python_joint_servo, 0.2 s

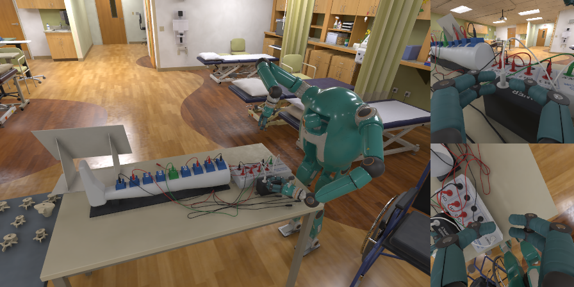R joints 125 59 -100 117 -80 78 24, 425 -142 260, 19 -15 -97, -58 -82 2, 19, tips 0 -18 130, 12 18 131, -12 17 131. L joints 63 57 -91 75 -141 -51 -62, 546 129 99, 39 -92 1, -92 -39 -6, 19, tips 0 19 130, 12 -17 131, -12 -17 130. Torso joints 475. Base. Camera 1294 944 912, -40 -77 -49, -89 45 2
right.servo_j([2.182, 1.032, -1.750, 2.048, -1.388, 1.355, 0.421])
right.gripper.move(0.019)
right.move_thumb(0.000, -0.018, 0.130)
right.move_index(0.012, 0.018, 0.131)
right.move_middle(-0.012, 0.017, 0.131)
left.servo_j([1.101, 0.991, -1.582, 1.304, -2.452, -0.882, -1.086])
left.gripper.move(0.019)
left.move_thumb(0.000, 0.019, 0.130)
left.move_index(0.012, -0.017, 0.131)
left.move_middle(-0.012, -0.017, 0.130)
torso.move(0.475)
base.move(0.000, 0.000, 0.000)

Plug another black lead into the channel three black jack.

right.servo_j([2.177, 1.030, -1.752, 2.045, -1.389, 1.352, 0.419])
right.move_thumb(0.000, -0.019, 0.130)
left.servo_j([1.102, 1.188, -1.572, 1.498, -2.411, -0.786, -1.074])
left.move_index(0.012, -0.018, 0.131)
left.move_middle(-0.012, -0.017, 0.131)
